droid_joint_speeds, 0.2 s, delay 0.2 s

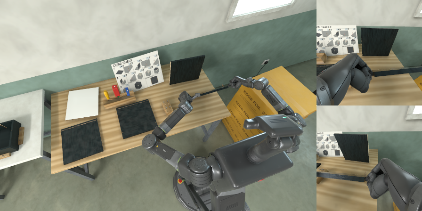R joints 25 57 -17 99 74 -53 36, 525 -312 1006, 13 62 -78, 99 -16 4, 0, tips 21 44 80, 18 44 123, 6 44 74, -10 41 66, -22 39 60. L joints 55 32 -63 108 30 -61 93, 524 6 1004, 14 -61 -78, -98 -18 -4, 0, tips 21 -44 80, 18 -44 123, 6 -44 75, -10 -40 66, -22 -38 60. Torso joints 358. Base. Camera -52 426 2033, 49 -15 -86, -31 -95 -2

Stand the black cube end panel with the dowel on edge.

[0.26, -0.14, -0.08, -0.25, -0.02, -0.10, -0.09, 1.00, 0.000, 0.000, 0.000, 0.000, 0.000, 0.000, 0.000, 0.000, 0.000, 0.000, 0.000, 0.000, 0.000, 0.000, 0.000, 0.11, -0.09, 0.03, -0.26, 0.14, 0.07, -0.16, 1.00, 0.000, 0.000, 0.000, 0.000, -0.004, 0.005, 0.000, 0.000, 0.000, 0.000, 0.000, 0.000, 0.000, 0.000, 0.000, 0.000, 0.000, 0.000, 0.00]
